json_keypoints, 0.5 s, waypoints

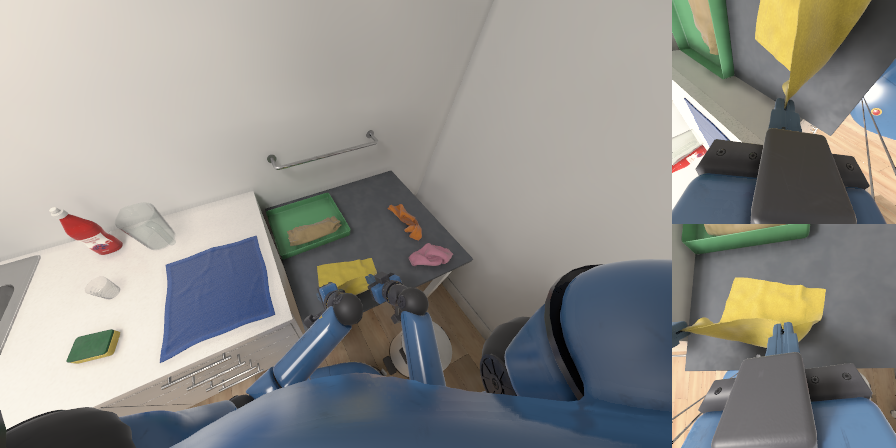R 409 -191 891, 65 24 -72, 34 -94 0, 3. L 385 -14 883, 51 27 -82, -80 -20 -56, 2. Base. Head -10 52. Camera 104 -13 1635, 60 -11 -79, -17 -98 0
{"right": {"points": [330.0, -219.3, 977.4, 404.7, -180.1, 891.4, 412.4, -201.4, 891.3]}, "left": {"points": [323.9, -45.9, 981.7, 375.8, -16.2, 877.2, 393.4, -11.7, 889.4]}, "base": [0.0, 0.0, 0.000], "head": [-0.176, 0.909]}

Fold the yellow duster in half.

{"right": {"points": [310.2, -223.9, 962.3, 383.0, -184.3, 874.6, 391.2, -206.9, 874.5]}, "left": {"points": [304.6, -49.7, 966.1, 353.5, -21.1, 859.6, 372.6, -16.2, 872.3]}, "base": [-0.2, -0.1, 0.000]}
